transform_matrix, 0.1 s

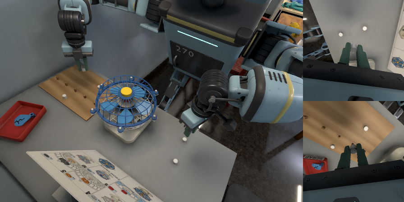R 434 -393 155, 1 -1 -100, -71 70 -1, 17. L 447 151 167, 1 -1 -100, 94 -35 1, 17. Base. Camera 789 164 644, -59 -31 -75, -55 83 10
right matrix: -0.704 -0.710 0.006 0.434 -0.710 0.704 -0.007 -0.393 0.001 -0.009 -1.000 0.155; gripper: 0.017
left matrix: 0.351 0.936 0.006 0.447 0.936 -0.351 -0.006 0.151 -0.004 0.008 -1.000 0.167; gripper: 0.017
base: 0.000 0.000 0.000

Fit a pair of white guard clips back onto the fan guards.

right matrix: -0.577 -0.817 0.007 0.438 -0.817 0.577 -0.006 -0.381 0.001 -0.009 -1.000 0.191; gripper: 0.000
left matrix: 0.226 0.974 0.007 0.453 0.974 -0.226 -0.006 0.125 -0.004 0.008 -1.000 0.211; gripper: 0.000
